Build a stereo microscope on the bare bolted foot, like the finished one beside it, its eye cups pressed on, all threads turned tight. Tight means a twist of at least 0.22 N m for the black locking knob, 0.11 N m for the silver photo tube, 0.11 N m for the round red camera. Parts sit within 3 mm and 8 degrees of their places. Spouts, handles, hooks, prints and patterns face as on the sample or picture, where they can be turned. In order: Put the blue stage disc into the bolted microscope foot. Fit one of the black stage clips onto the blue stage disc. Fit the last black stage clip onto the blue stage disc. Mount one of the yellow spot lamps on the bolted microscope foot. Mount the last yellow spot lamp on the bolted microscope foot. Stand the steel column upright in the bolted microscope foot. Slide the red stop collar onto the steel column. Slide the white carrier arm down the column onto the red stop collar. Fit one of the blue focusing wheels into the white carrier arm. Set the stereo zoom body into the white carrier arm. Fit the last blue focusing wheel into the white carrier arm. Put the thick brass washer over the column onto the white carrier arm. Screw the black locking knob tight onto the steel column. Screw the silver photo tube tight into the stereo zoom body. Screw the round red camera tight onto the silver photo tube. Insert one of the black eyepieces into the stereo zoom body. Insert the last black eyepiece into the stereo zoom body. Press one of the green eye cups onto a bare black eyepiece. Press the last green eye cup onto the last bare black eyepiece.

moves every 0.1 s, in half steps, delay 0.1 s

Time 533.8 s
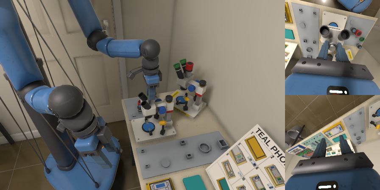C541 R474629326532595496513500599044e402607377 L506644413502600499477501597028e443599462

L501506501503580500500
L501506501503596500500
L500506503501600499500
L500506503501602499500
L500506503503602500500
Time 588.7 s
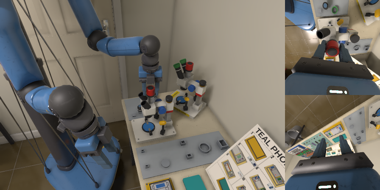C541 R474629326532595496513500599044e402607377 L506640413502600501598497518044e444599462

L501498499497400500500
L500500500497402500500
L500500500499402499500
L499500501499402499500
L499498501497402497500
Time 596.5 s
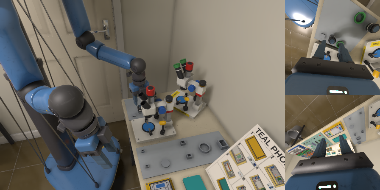C541 R474630326532595496513500599044e402607377 L492683443500600500588500548043e424606480

L499504501500500500500
hold
hold
hold
hold
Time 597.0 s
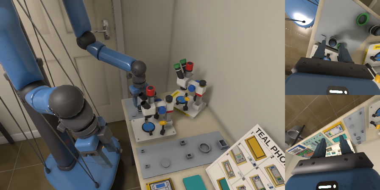C541 R474629326532595496513500599044e402607377 L492684443500600500587500549043e424606480

L501522499
L501542499
L500544500
L500536500501500499500
L500520500
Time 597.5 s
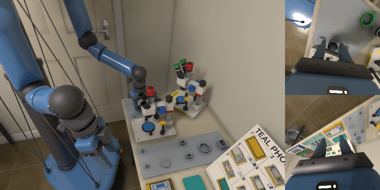C541 R474629326532595496513500599044e402607377 L492693443500600500587500549043e427606479

L500506500500500500500
hold
L499498501500500500460
L499498501500500500460
L500500500500500500460
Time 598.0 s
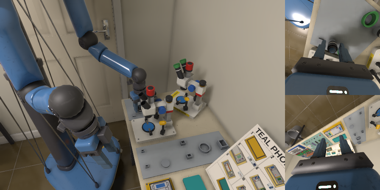C541 R474629326532595496513500599044e402607377 L492694443500600500587500549043e427606479

hold
L500500500500500500462
hold
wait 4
L499478501
L497454506500498497500
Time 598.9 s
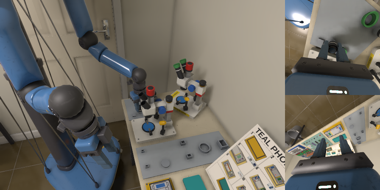C541 R474629326532595496513500599044e402607377 L492694443500600500587500549028e427606479

L491432511501496493500
L484416518503496492500
L479408518503496489500
L474404511503494486500
L476404496503492483500
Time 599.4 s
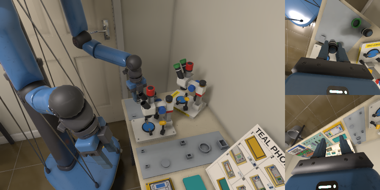C541 R474629326532595496513500599044e402607377 L489675446507600501586493551028e416607485

L480404477503490480500
L485410459504490476500
L492418443504490476500
L497426429503488475500
L503432421502488476500
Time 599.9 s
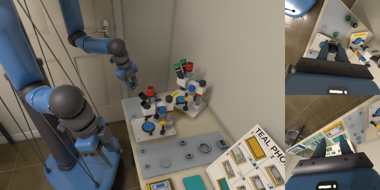C541 R474629326532595496513500599044e402607377 L484647437529595507576473559028e412607487

L506442415502492479500
L510452411500494480500
L517462407500494483500
L523472410500494486500
L527492425499496490500
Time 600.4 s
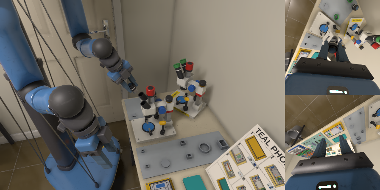C541 R474629326532595496513500599044e402607377 L487634412546588511564458564028e423605470

L529510444499498493500
L526522472
L518524493
L508516503499500499500
hold
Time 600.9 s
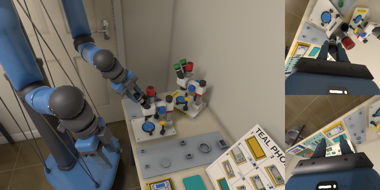C541 R474630326532595496513500599044e402607377 L494637402550586512561456565028e426603464

L499500501
hold
hold
L501502504
L501506507
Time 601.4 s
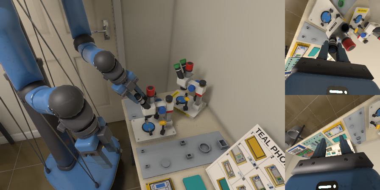C541 R474630326532595496513500599044e402607377 L494638402550586511561455565028e426604464

L501508507
L504510504
L506510503
L506508500
L504508501500500500500
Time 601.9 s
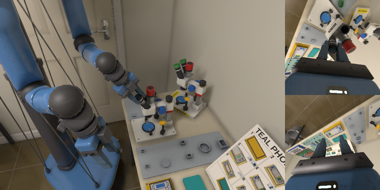C541 R474629326532595496513500599044e402607377 L495640403550586511561455565028e426604465

hold
hold
hold
hold
hold
L499498501
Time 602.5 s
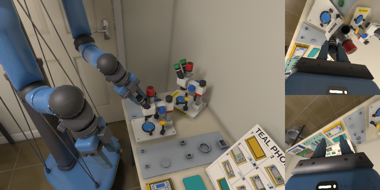C541 R474629326532595496513500599044e402607377 L495641403551586511561455566028e426604465

L497498503
hold
hold
L503506503
L507514504
L508516503
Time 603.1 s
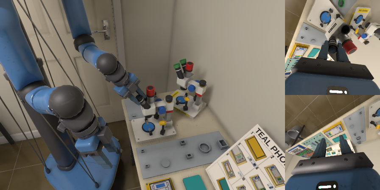C541 R474629326532595496513500599044e402607377 L496642404551586511561456565028e426604465

L507512504
L503506503
hold
L500502503
hold
L500502503500500500510
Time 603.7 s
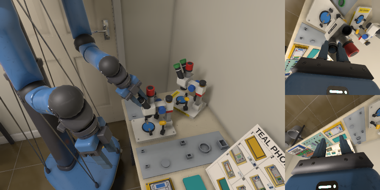C541 R474629326532595496513500599044e402607377 L497644404551585511561456566028e426604466

hold
hold
hold
hold
hold
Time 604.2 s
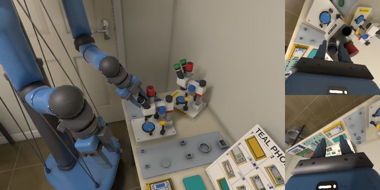C541 R474629326532595496513500599044e402607377 L497644404551586511561456566038e426604466

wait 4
L501500499
hold
hold
L499498499
hold
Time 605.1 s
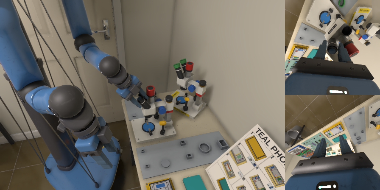C541 R474629326532595496513500599044e402607377 L497644404551586511561456566038e426604465

L499496499
L490482499
L480466497
L475456500
L476454507499498501504
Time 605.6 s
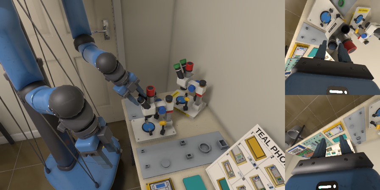C541 R474629326532595496513500599044e402607377 L493638403551585511561456566038e425604465

L489462531496494504500
L505474557494492506500
L519488579493488507500
L526504592490484510500
L529518595489482511500
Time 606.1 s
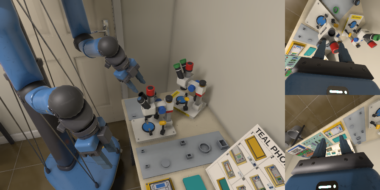C541 R474629326532595496513500599044e402607377 L495632420544589509557464574042e423606474

L529526592489478514500
L528534588486474517500
L527540584486470517500
L525546582487468518500
L524552581487466521500
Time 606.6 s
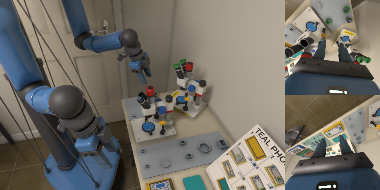C541 R474629326532595496513500599044e402607377 L503642444527596506540483590042e421607481

L524558578489466520500
L525562574490468518500
L522568568491472517500
L521572564493476516500
L517578557496478513500
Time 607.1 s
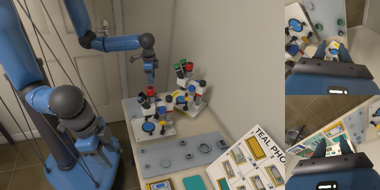C541 R474629326532595496513500599044e402607377 L509659463510600502516497599042e425606482

L515580550497482511500
L511580537499486510500
L508574523500490506500
L504556510500494503500
L500538503
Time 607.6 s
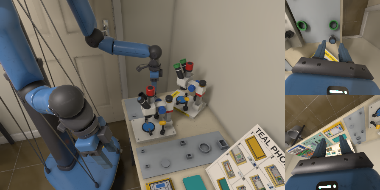C541 R474629326532595496513500599044e402607377 L512682473500600500502500600042e435604483

L499518501
hold
L500498500
hold
hold
L503512497
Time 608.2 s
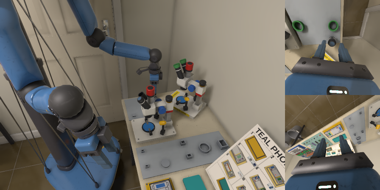C541 R474629326532595496513500599044e402607377 L512684473500600500502500600042e436604483

L504526499
L503532500500498500500
L500532500
L500528500
L500522500
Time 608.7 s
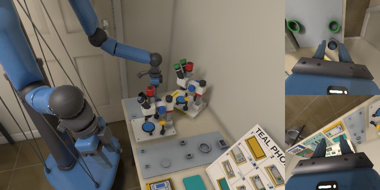C541 R474629326532595496513500599044e402607377 L513691473500600500501500600042e439603483

L499512499
hold
hold
L499498501500500500460
L499500501500500500460
L500500500500500500460
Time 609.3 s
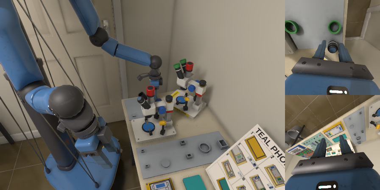C541 R474629326532595496513500599044e402607377 L513694473500600500501500600042e440603483

hold
hold
L500500500500500500467
hold
hold
hold
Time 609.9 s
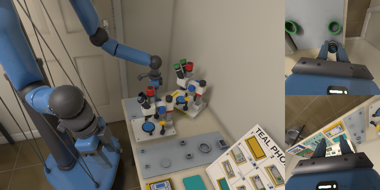C541 R474629326532595496513500599044e402607377 L513694473500600500501500600028e440603483

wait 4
L501500501
hold
hold
hold
L500480500500502497500
L497456497501504496500
L492436486501508496500
L486422474501512493500
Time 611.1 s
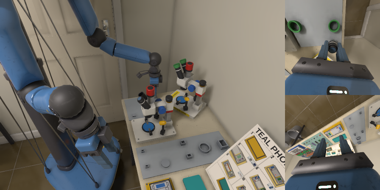C541 R474630326532595496513500599044e402607377 L512685472503600500504500600028e435605483

L478418460504516490500
L472418452504520487500
L469422446506526486500
L468426442507530484500
L466430438510532482500
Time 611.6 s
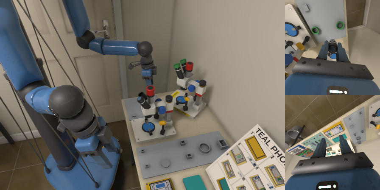C541 R474629326532595496513500599044e402607377 L505663459516599504525493597028e420607484

L465432436511534480500
L466432435513536479500
L465434433514534480500
L464438432516532482500
L465440431516530482500
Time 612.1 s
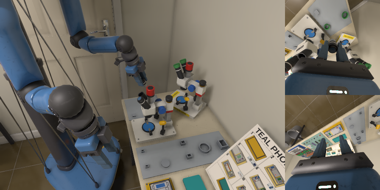C541 R474629326532595496513500599044e402607377 L495644440537593508551473582028e414607486

L465442428513526484500
L466446426511520489500
L472456432511514492500
L480472438509512494500
L496498453504508496500
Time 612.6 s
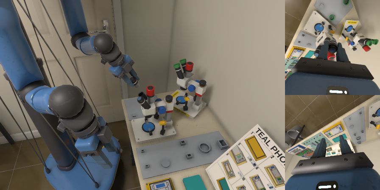C541 R474629326532595496513500599044e402607377 L487632423548587511560459569028e417607481

L510518470503506497500
L517528489503504497500
L517528500
L508516503
L501504501
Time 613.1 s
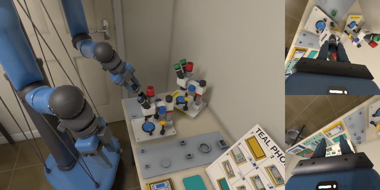C541 R474629326532595496513500599044e402607377 L490637418550586511562456565028e419607477

L500500500500502500500
hold
hold
L504506501
L507512501499500499500
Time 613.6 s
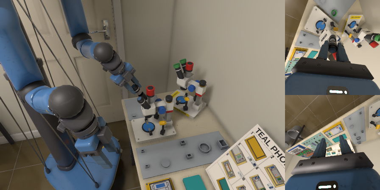C541 R474629326532595496513500599044e402607377 L490638418550586511562456564028e419607477

L507514501
L507512501
L504508501
hold
hold
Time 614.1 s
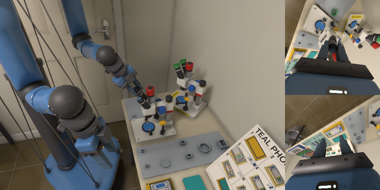C541 R474629326532595496513500599044e402607377 L492641418551585510562455565028e419607478

hold
L504506501
L508514503
L508516503
L507512501
hold
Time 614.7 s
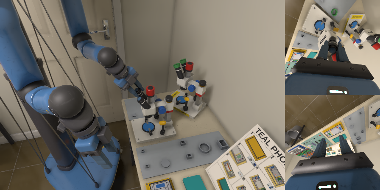C541 R474629326532595496513500599044e402607377 L494644418551585510562455565028e419607478

L501502501
hold
hold
L501502501500500500510
L501502501500500500509
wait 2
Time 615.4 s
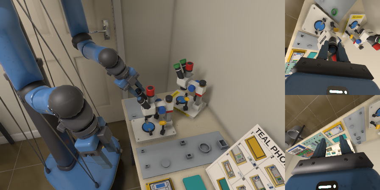C541 R474629326532595496513500599044e402607377 L494644418551585510562456565028e419607478

hold
L500500500
hold
hold
hold
